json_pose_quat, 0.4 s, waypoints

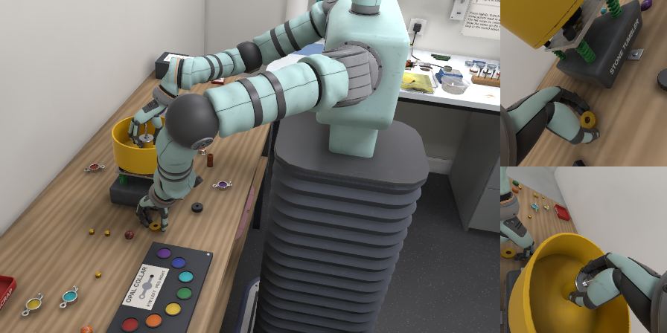R 496 93 163, 1 0 -100, 82 57 1, 23, tips 14 21 104, 20 57 105, 5 57 105. L 428 238 16, -12 4 -99, -93 35 12, 34, tips 12 -17 105, 20 -63 105, 6 -63 105. Base. Camera 99 1081 822, 10 -82 -57, -98 -17 7
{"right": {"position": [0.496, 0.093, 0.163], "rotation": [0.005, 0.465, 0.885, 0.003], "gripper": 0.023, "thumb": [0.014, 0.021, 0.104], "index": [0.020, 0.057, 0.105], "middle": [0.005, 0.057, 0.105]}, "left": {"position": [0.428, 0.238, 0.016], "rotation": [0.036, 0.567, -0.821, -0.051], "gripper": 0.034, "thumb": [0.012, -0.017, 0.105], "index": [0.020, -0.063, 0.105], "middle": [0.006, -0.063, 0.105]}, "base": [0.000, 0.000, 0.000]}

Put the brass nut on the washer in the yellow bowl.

{"right": {"position": [0.497, 0.093, 0.160], "rotation": [-0.001, 0.469, 0.883, -0.001], "gripper": 0.026, "thumb": [0.014, 0.020, 0.104], "index": [0.020, 0.058, 0.105], "middle": [0.005, 0.058, 0.105]}, "left": {"position": [0.428, 0.239, 0.016], "rotation": [0.035, 0.568, -0.821, -0.051], "gripper": 0.020, "thumb": [0.012, -0.024, 0.105], "index": [0.020, -0.055, 0.105], "middle": [0.006, -0.056, 0.105]}}
